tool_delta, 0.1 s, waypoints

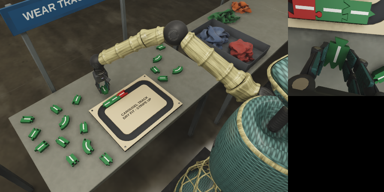R -270 1020 896, 0 100 0, -86 0 -51, 43. Base. Camera 1090, 0 78 63, 100 0 0

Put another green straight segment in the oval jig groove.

R539398496501500587491 B500500500
